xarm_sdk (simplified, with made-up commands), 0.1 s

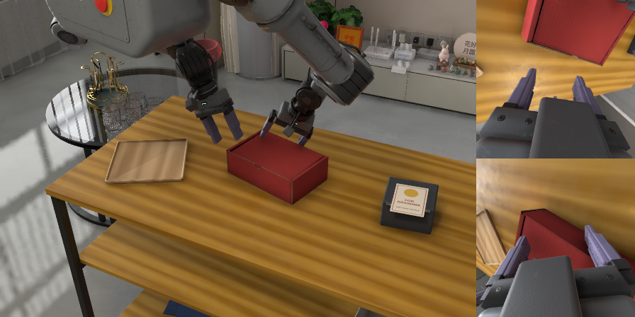R 450 16 76, 0 50 -86, 53 -73 -43, 94. L 279 55 151, 11 -39 -91, 20 -89 41, 64. Base. Camera -628 -902 933, 59 60 -54, 69 -72 -4
right.set_servo_cartesian([449.8, 16.3, 75.8, -153.7, -15.3, 28.7])
right.set_gripper_position(850)
left.set_servo_cartesian([279.0, 55.2, 151.1, 155.8, -1.3, 13.0])
left.set_gripper_position(574)
base.move(0.0, 0.0, 0.0)

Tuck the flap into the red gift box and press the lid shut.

right.set_servo_cartesian([459.6, -0.1, 118.8, -153.7, -14.2, 25.7])
left.set_servo_cartesian([313.1, 70.3, 160.4, 159.3, -1.5, 8.4])
left.set_gripper_position(213)
base.move(-0.1, 0.0, 0.0)
